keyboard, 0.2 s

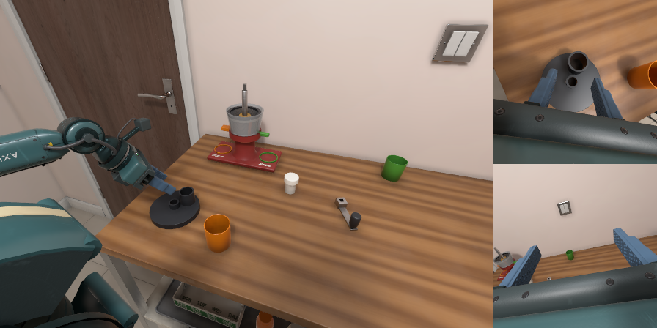R 407 -19 43, 35 7 94, 94 -1 -35, 110. L -202 361 445, 47 81 34, 58 0 -81, 52. Base. Head 34 34. Camera 459, 0 56 83, 100 0 0

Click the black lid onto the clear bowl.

L> a6 f5 s8 e1
